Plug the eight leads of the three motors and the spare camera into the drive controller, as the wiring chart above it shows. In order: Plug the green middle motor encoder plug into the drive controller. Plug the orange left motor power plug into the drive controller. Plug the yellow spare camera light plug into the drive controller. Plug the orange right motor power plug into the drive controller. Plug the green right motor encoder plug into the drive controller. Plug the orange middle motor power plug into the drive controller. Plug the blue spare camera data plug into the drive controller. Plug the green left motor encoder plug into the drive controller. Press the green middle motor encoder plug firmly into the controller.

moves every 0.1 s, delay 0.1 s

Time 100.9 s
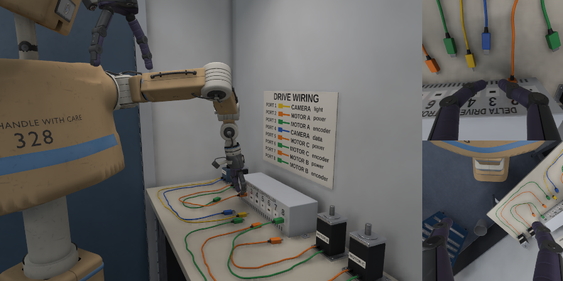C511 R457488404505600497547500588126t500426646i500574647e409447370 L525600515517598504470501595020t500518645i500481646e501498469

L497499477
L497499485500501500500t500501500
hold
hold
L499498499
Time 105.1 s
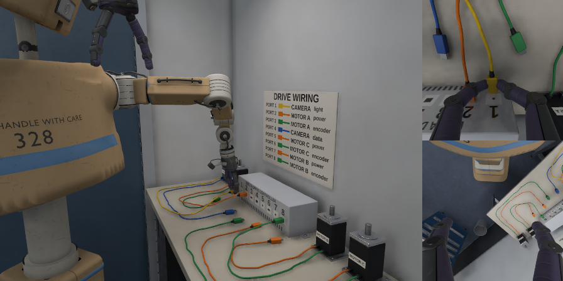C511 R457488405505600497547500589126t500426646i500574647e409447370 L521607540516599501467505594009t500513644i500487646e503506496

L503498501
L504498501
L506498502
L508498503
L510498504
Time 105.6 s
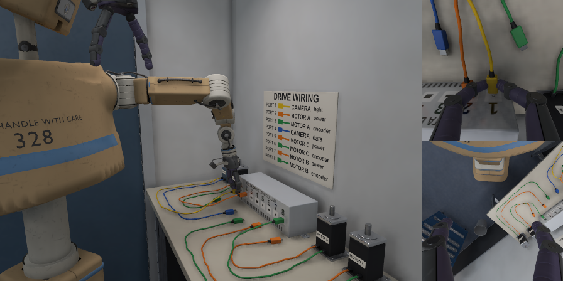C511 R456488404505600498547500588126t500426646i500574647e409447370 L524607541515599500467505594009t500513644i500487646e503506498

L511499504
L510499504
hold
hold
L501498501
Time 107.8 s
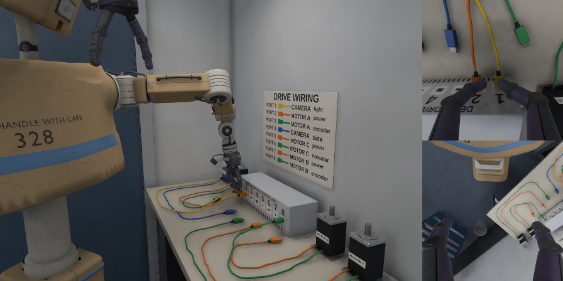C511 R457488405505600497547500589126t500426646i500574647e409447370 L524601534516599501469504595016t500516644i500483646e503500488

L510498448502504500500t500504501
L510499447502504500500t500503501
L510499447501504500500t500502501
L509500448501504500500
L509499450501504500500
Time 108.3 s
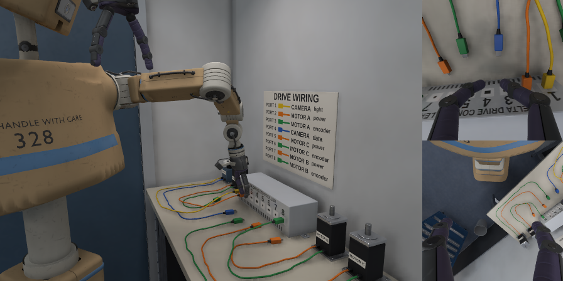C511 R457488405505600497547500589126t500426646i500574647e409447370 L529600508516599502476502597023t500520646i500480646e500498464

L509499452501504499500
L508499457501503499500
L505499465501502500500
L503498477
L502498486500501500500
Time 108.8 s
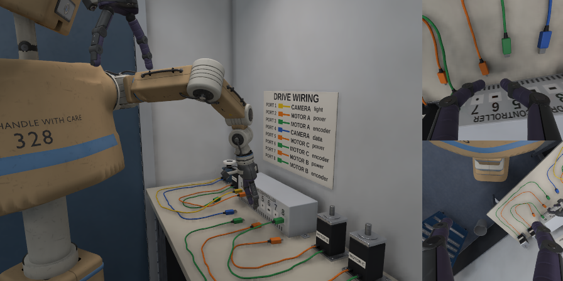C511 R457488405505600497547500588126t500426646i500574647e409447370 L534601487517599503481500598024t500520646i500480646e494498451

L500498494
hold
hold
L499504500500497499500
L500511500500493499500
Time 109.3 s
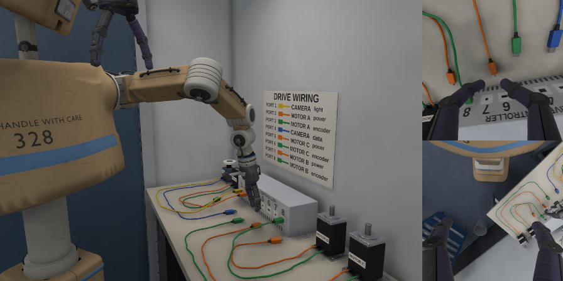C511 R457488405505600497547500589126t500426646i500574647e409447370 L534601484517598504480500598024t500520646i500480646e493498450

L501521500500487500500
L501527499500484500500
L500528500500486500500
L499523500500492499500t500495500i500504500
L499516499
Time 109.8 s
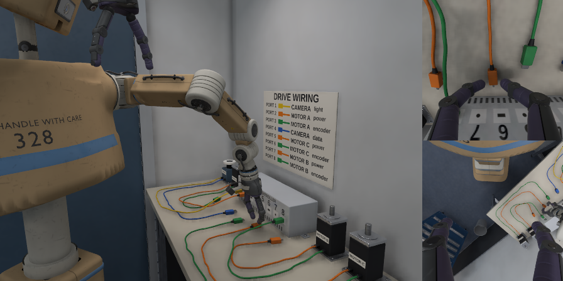C511 R457488405505600497547500589126t500426646i500574647e409447370 L535614485515599507460500592022t500519646i500481646e495507452

L499509499t500495500i500504500
L498503499t500495500i500504500
L498500500t500499500i500504500
L499499500500500500500t500492497i500512496
L498499500t500476487i500534480
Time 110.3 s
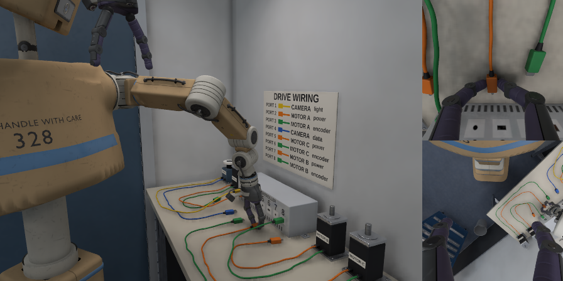C511 R457488405505600497547500588126t500426646i500574647e409447370 L535617485516598507459500591013t500515646i500485647e495509452

L491498501t500463475i500549461
L483498502500501500500t500461472i500551455
L475498504500503500500i500551455e496496493
L470498506500503500500t500466478i500548463e497496494
L473498514500503500500t500471483i500543471
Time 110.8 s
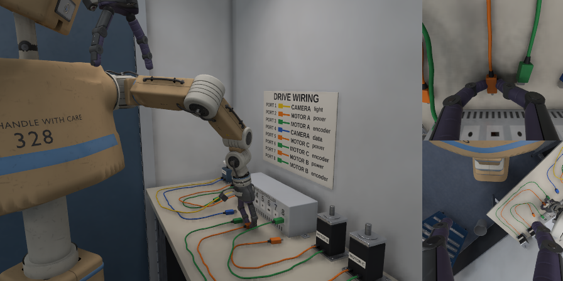C511 R457488405505600497546500589126t500426646i500574647e409447370 L527617486516598507462500592010t500512644i500486646e494508449

L479498521500503500500t500477488i500536478
L486498521500503500500t500482492i500529485
L492498515e502508505
L498493509e499507499
L504486505
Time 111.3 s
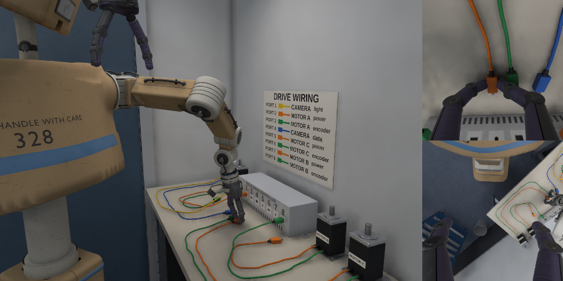C511 R457488405505600497546500589126t500426646i500574647e409447370 L521616495517598506465500594011t500513645i500486646e495510452

L513478505
L522473508500500501500
L527479511
L529488511
L522495509
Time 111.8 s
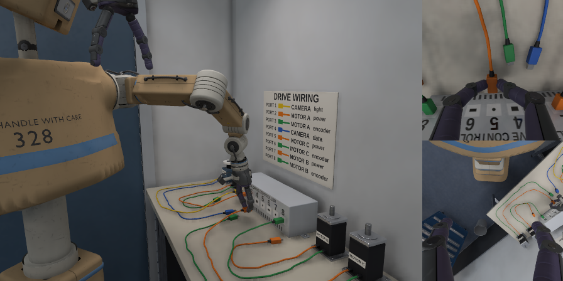C511 R457488405505600497547500589126t500426646i500574647e409447371 L532607499515599506465500594011t500513645i500486646e498505458

L513496505
L505497502
hold
hold
hold
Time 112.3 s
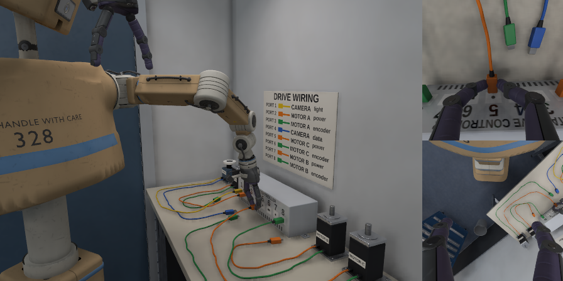C511 R457488405505600497547500589126t500426646i500574647e409447370 L536607500516599506465500594011t500513645i500486646e499505461

hold
L500498501499500500500
L502498502498501501500
L503498502
L503499501
L503498501
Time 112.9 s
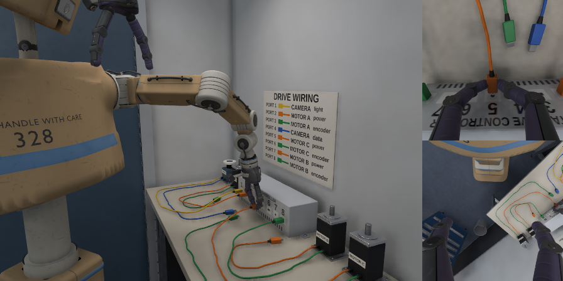C511 R457488405505600497547500589126t500426646i500574647e409447370 L538607501514599504466501594011t500513645i500486646e500505463

L504498501
L506498502t500479489i500531482
L507498503t500475486i500536478
L509498504t500471483i500541472
L510499504t500468480i500545467
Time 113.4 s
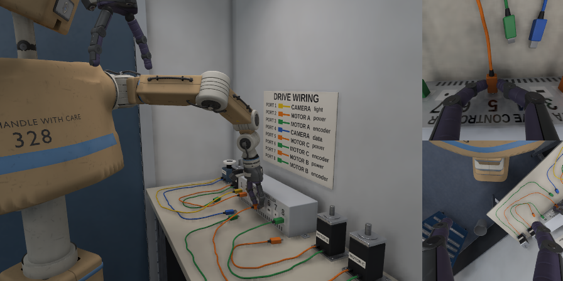C511 R456488405505600497547500588126t500426646i500574647e410447370 L539607502514599504466501594010t500513645i500486646e501506466

L509499504t500465476i500548461
Lt500462472i500551455
L505498502
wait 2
L501498500
L497498499t500470482i500543470
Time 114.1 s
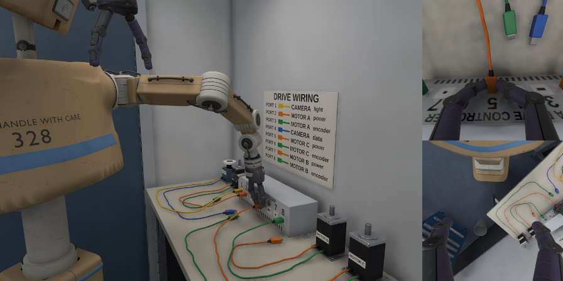C511 R456489405505600497547500589126t500426646i500574647e410447370 L540607502514599504466501594009t500512644i500486645e501506467

L497498499t500489495i500517493
Lt500501500i500499500
Lt500503500i500497500
L498498499t500503500i500497500
hold
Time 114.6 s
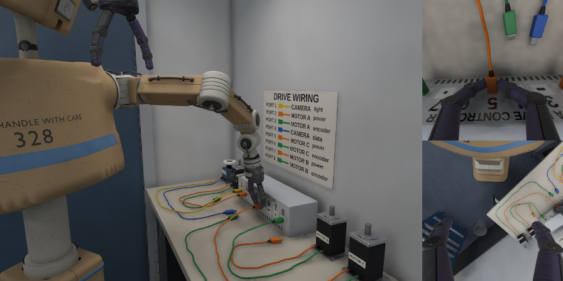C511 R457488405505600497547500589126t500426646i500574647e409447370 L540607502515599504466501594017t500516645i500483646e501505465

hold
Lt500501500
Lt500503500i500499500
Lt500503501i500498501
L498497499t500503501
L496491498500499500500
L490484498500498500500
L475482499501493499500
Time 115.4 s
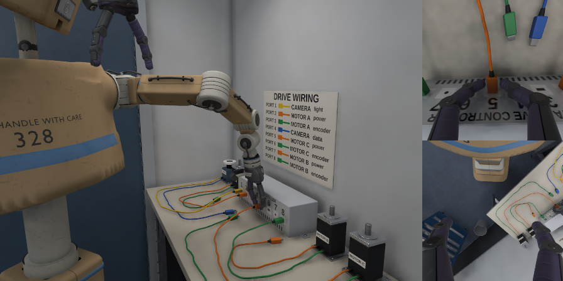C511 R457488405505600497547500589126t500426646i500574647e409447370 L539605502515599504465501594023t500520646i500480647e500503464

L459485500502488499500
L453490501502487499500
L456496502501488500500
L466500502500491500500
L479500502500494500500
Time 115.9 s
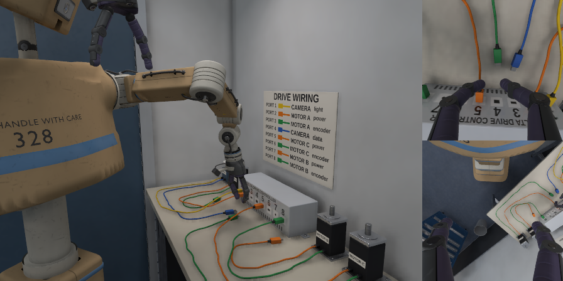C511 R456488405505600497547500588126t500426646i500574647e409447370 L520600502515598509449500586023t500520646i500480647e496499454

L489499501
hold
hold
hold
L498505500
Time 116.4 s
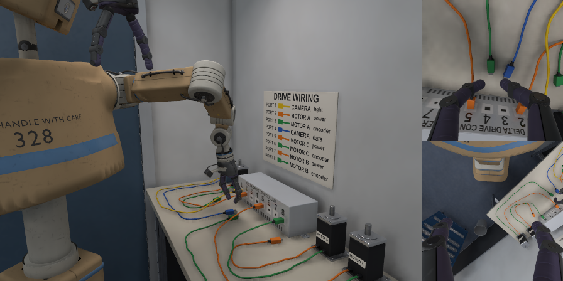C511 R457488405505600497547500589126t500426646i500574647e409447370 L517601503515598509446500584023t500520646i500480647e496499454

L498513500500501500500
L498523499500502501500
L499528497500503501500
L499527497
L499521498t500496500i500506500
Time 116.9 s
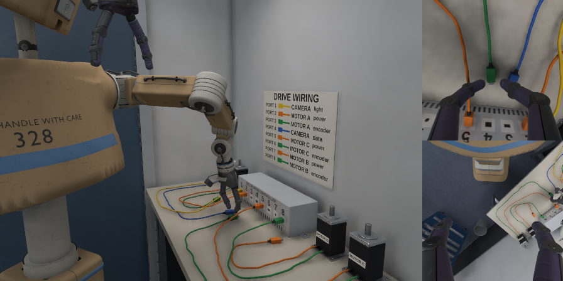C511 R457488405505600497547500589126t500426646i500574647e409447370 L517613502514599509448499586023t500520646i500480647e496508455

L498514499
L498508500t500496500
L499503500t500496500i500506499
Lt500499500i500502499
L499499500t500484493i500525488
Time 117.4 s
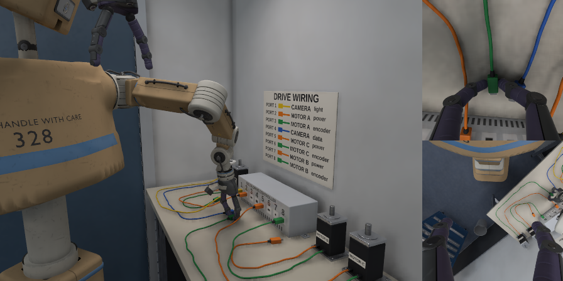C511 R456488405505600497547500588126t500426646i500574647e409447370 L517617502514599509448500585014t500516646i500485647e496512455

L499498500t500469482i500544470
L499492500t500460471i500553452
L499484500501501499500t500462474i500550457
L501471500501503500500t500468480i500545466
L504461499500505500500t500473485i500540474
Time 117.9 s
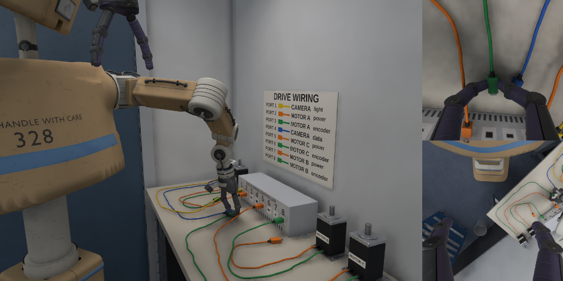C511 R457488405505600497547500589126t500426646i500574647e409447370 L517611502515598510450499586010t500514645i500488646e496508454

L517465491499506501500t500479489i500533481
L531475483499508501500t500475487i500537477
L540487477500508501500t500472484i500542471
L542495475500508500500t500476488i500536478
L534505480500506500500t500481491i500529484
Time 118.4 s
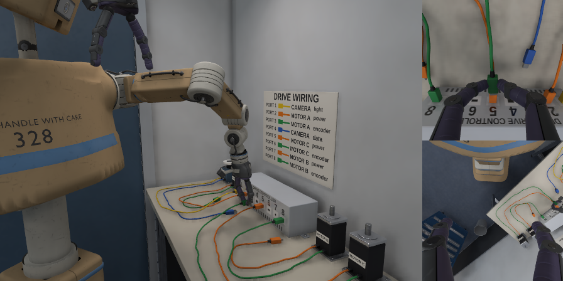C511 R457489405505600497547500589126t500426646i500574647e409447370 L533601494514599507461499592010t500514645i500487646e496500453

L524511487500504500500t500479490i500532482
L513513494500502499500t500475487i500537477
L504510498t500471483i500541471
L499505500i500541472
Lt500477488i500534479
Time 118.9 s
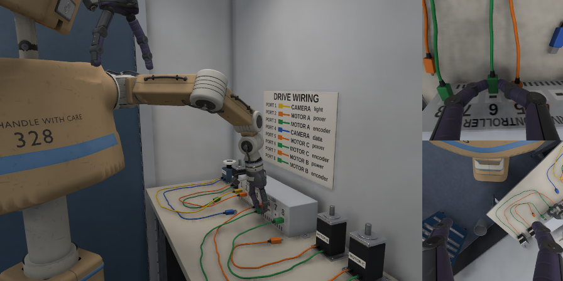C511 R457488405505600497547500589126t500426646i500574647e409447370 L540607491515599506465499594010t500514645i500488646e497505455

Lt500481491i500529484
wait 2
L500498500497501500500
L502498501496502501500
L503498502
L503498502499501500500
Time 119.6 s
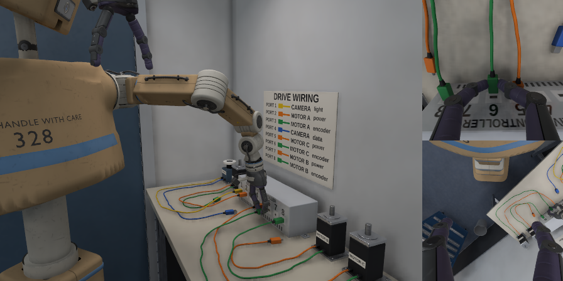C511 R457488405505600497547500589126t500426646i500574647e409447370 L541607491514599503466502594011t500515645i500487646e498505459

L503498501
L504498501
L506498502t500478489i500532482
L507498503t500474486i500537477
L509498503t500471483i500541471
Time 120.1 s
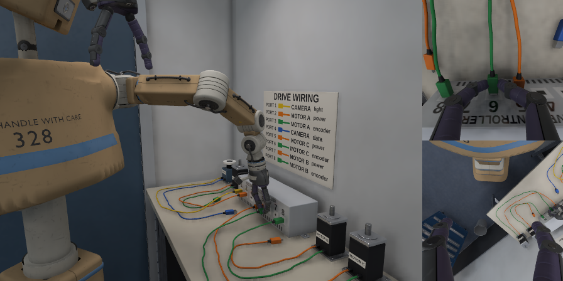C511 R456488405505600498547500589126t500426646i500574647e409447370 L543607491514599502466503594010t500514645i500487646e499505461

L509498504500500499500t500467480i500545466
L508498503t500464476i500549460
Lt500462473i500552454
L505498502
hold
hold
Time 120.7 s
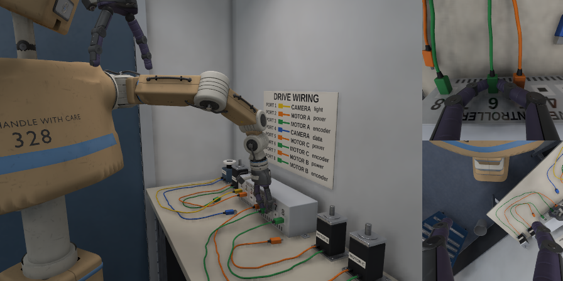C511 R456488405505600497547500589126t500426646i500574647e410447370 L544607492513599502466503594009t500513644i500488646e500506463

L501498500
L497498499t500470482i500544469
L496498499t500489495i500518492
Lt500501500i500499500
Lt500503500i500497500
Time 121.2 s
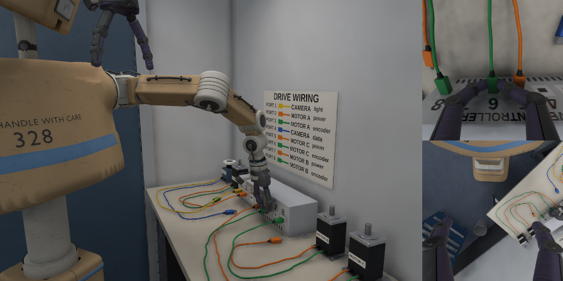C511 R457489405505600497547500589126t500426646i500574647e410447371 L544607492514599502466503594011t500514645i500487646e499505461

Lt500503500i500497500
hold
Li500499500
Lt500499500i500498500
Lt500501501i500497500
Lt500502501
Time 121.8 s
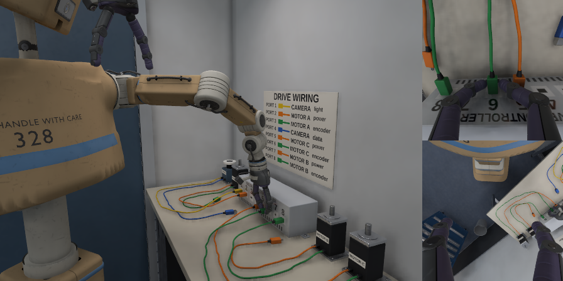C511 R457488405505600497547500589126t500426646i500574647e409447370 L543607492514599502466503594019t500518645i500482646e499505461

L498497500i500498500
L496491499t500502500
L494485495500501500500
L495482481501504500500t500501500
L498484465502507499500
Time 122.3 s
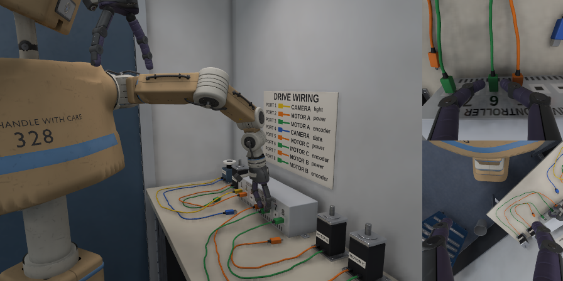C511 R457488405505600497547500588126t500426646i500574647e409447370 L542603489514599502469503595024t500520646i500480646e498502457

L502490451502509499500
L503496445502510499500
L504499449502509499500
L504499457501508499500
L503499470500506499500
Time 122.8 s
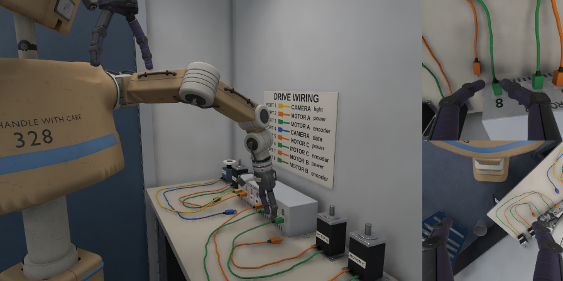C511 R457489405505600497547500589126t500426646i500574647e409447371 L544601464516599503484500599024t500520646i500480646e490501444

L501499482
L499499492500502500500
hold
hold
hold
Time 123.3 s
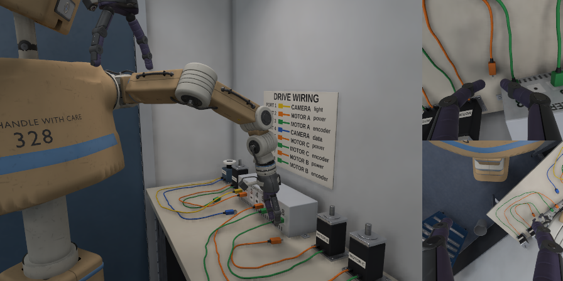C511 R457488405505600497547500589126t500426646i500574647e409447371 L545601460517599502487500599024t500520646i500480646e489501443

hold
L499504496500496499500
L500511493500492499500
L498521494500488499500
L497527500500487499500
L496527503500491499500
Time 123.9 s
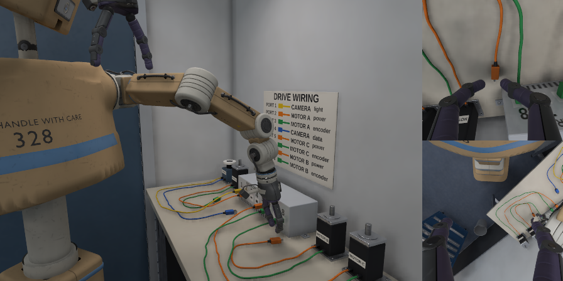C511 R457488405505600497547500589126t500426646i500574647e409447371 L545609458517598505473500596024t500520646i500480646e490506443

L497523504t500496500i500504500
L497515502
L498509501i500504500
Lt500496500i500504500
Li500505500
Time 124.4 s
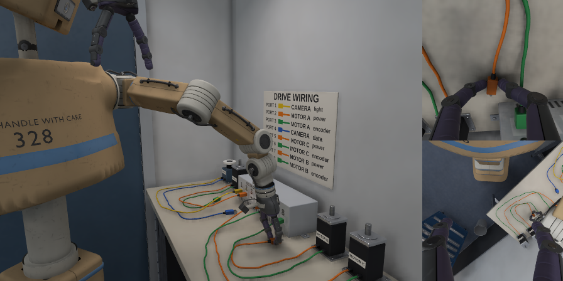C511 R457488405505600497547500589126t500426646i500574647e409447371 L544617459517598506470500595016t500516646i500484646e490512445

L498498500500500500500t500501500i500501500
L498497500t500484493i500525488
L499493500t500469482i500544470
L500486500t500460472i500553453
L501474500500499500500i500552454
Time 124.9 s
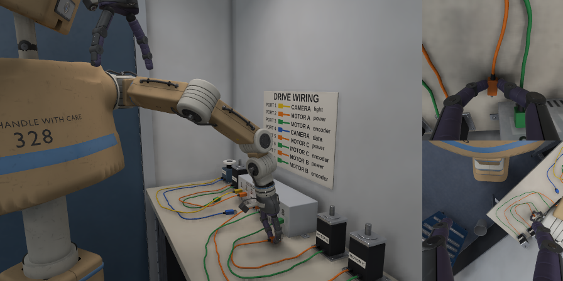C511 R457489405505600497547500589126t500426646i500574647e409447371 L545615460517598506470500595010t500513645i500487646e490510444

L500464503500498500500
L497464514500498500500
L493471528500498501500
L491484539500498501500
L490495543500498501500
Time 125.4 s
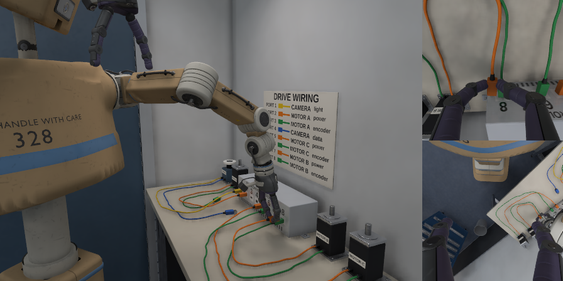C511 R457488405505600497547500589126t500426646i500574647e409447371 L543601469516598506467500594010t500513644i500487646e491500445

L492506534500498501500
L495512522
L498512510
L499509504
L499504500
